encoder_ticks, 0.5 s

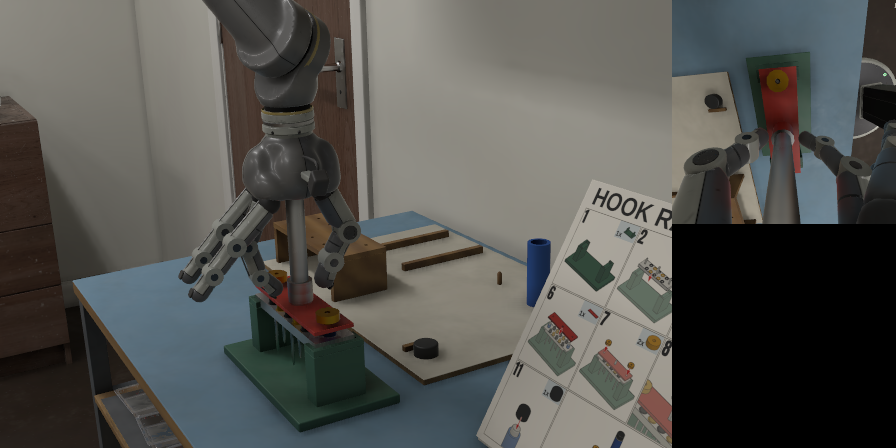R joints -17 37 -50 118 28 52 120, 482 -197 135, 0 0 -100, -97 22 0, 40, tips 0 -33 176, 30 125 157, 0 30 178, -30 125 157. Torso joints 773. Base. Camera -24 -1138 540, 49 82 -31, 85 -53 -5
1858,2466,1475,3395,2365,2637,3409,40,0,-33,176,30,125,157,0,30,178,-30,125,157,773,0,0,2048

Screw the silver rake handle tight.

1858,2469,1473,3392,2366,2640,3415,24,0,-25,176,30,124,157,0,22,178,-30,126,157,773,0,0,2048
